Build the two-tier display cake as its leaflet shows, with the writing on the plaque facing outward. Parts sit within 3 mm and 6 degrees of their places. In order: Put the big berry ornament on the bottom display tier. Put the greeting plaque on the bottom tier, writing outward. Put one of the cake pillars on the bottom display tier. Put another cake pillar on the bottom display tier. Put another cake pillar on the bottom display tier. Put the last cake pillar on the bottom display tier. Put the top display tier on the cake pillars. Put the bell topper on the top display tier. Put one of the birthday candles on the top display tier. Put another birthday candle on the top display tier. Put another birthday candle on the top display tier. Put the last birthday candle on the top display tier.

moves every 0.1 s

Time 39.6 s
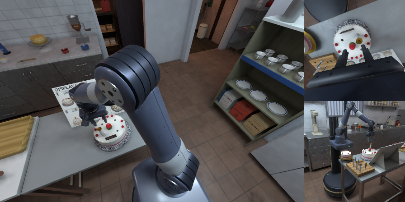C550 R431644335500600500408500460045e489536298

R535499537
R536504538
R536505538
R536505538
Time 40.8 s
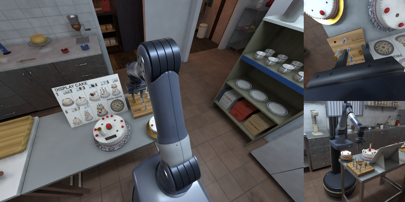C550 R477650387499600499408499460045e504542322

R536504537
R534505536
R531505533
R529506530
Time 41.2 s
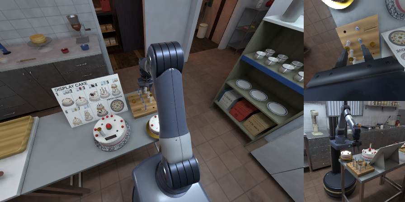C550 R491653403499600499408499460045e509547332

R523511523
R515515515
R508514508
R503512502
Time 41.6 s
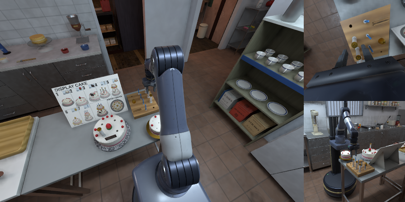C550 R496659409500600499408499460045e511553339

R500508500
R500504499
hold
hold
hold
